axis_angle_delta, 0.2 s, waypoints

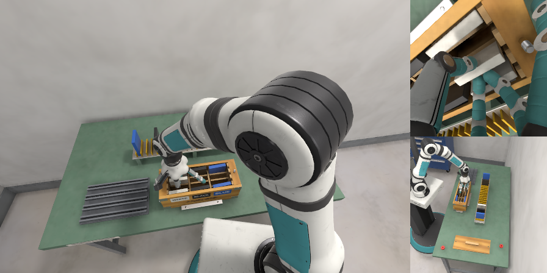R 332 344 127, 1 -1 -100, 96 27 1, 14, tips 0 -16 147, 90 -29 145, 8 12 146, -8 12 147, -100 -32 140. Base. Camera 16 198 826, 61 7 -79, 12 -99 0

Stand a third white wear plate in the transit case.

position: 0.0 0.0 0.2; gripper: 1.5; thumb: 0.0 0.0 -0.1; index: 0.0 0.0 0.0; middle: 0.1 0.0 0.0; ring: -0.1 0.0 0.0; little: 0.0 0.0 0.0
base: 0.0 0.0 0.0
